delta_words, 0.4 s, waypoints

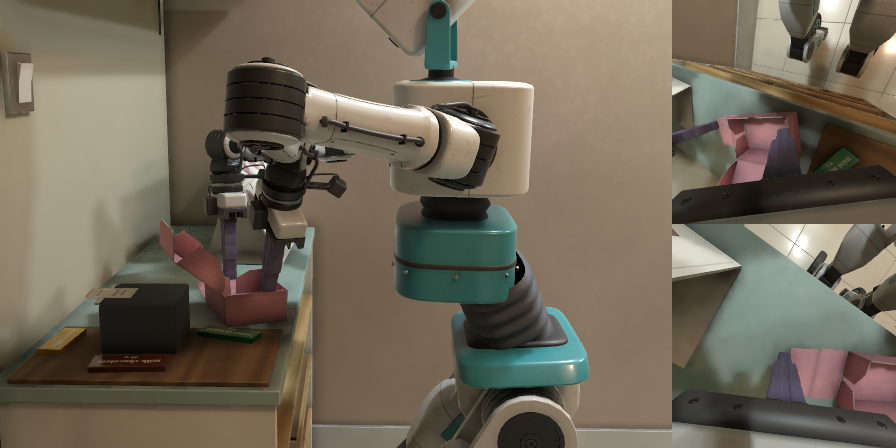R -208 399 1501, 3 100 -9, 37 -9 -92, 0. L -109 344 1244, -16 91 39, 33 42 -84, 0. Base. Camera 412, 0 19 98, 100 -1 0

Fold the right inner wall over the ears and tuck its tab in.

R right 3 up 9 near 8 tipnear 1 open 1 L down 11 near 1 tipnear 1 tipright 1
